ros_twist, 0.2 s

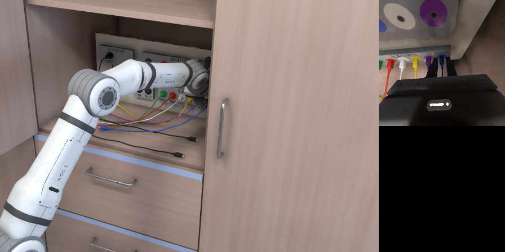R 811 -200 81, 74 0 -67, 0 -100 0, 20. Base. Camera -530 -619 655, 85 31 -43, 36 -93 5

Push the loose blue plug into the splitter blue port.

twist: {linear: {x: -0.023, y: 0.001, z: 0.038}, angular: {x: 0.00, y: 0.00, z: 0.00}}
gripper: {position: 0.020}
cmd_vel: {linear: {x: 0.000, y: 0.000}, angular: {z: 0.00}}
